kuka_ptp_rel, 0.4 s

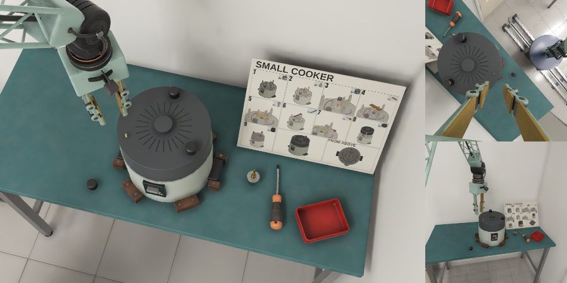R joints 24 30 105 1 45 115, 696 -295 1070, 0 1 -100, -65 76 1, 45. Torso joints 146. Base. Camera 168 -679 2141, 43 10 -90, 24 -97 0

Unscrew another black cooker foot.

PTP_REL {A1 1.87, A2 6.19, A3 -12.79, A4 -0.41, A5 6.54, A6 27.24}
